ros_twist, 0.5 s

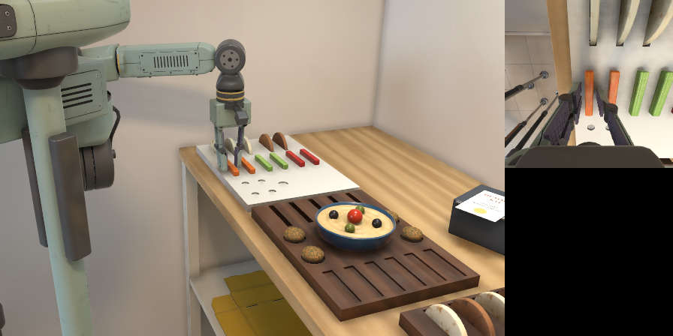R 668 32 42, 0 0 -100, 86 -52 0, 25. Base. Camera -270 -729 517, 74 55 -38, 60 -80 2

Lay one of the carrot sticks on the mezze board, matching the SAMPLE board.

twist: {linear: {x: 0.000, y: 0.000, z: -0.001}, angular: {x: 0.00, y: 0.00, z: -0.01}}
gripper: {position: 0.012}
cmd_vel: {linear: {x: 0.000, y: 0.000}, angular: {z: 0.000}}
